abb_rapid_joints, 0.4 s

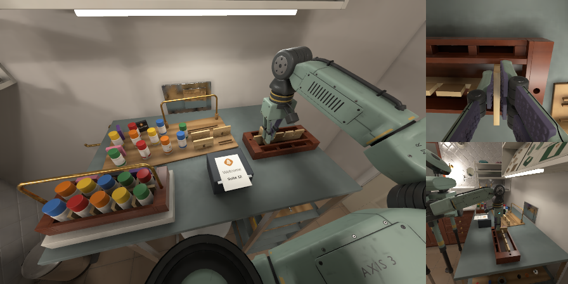R joints 89 108 -72 102 109 -103 13, 608 -272 74, 0 -5 -100, -7 100 -5, 7. Torso joints 618. Base. Head -8 43. Camera 238 -11 419, 72 -10 -68, -13 -99 0
MoveAbsJ [88.9,108.4,-72.2,101.6,109.4,-103.4,13.4], vmax, fine, tool0;
g_MoveTo 7.1;
Set_torso [617.5];
Set_base [0.0,0.0,0.0];
Set_head [-7.7,43.1];

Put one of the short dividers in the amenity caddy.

MoveAbsJ [89.1,106.2,-72.8,101.2,109.6,-102.8,12.7], vmax, fine, tool0;
g_MoveTo 0.2;
Set_base [0.0,-0.1,0.0];
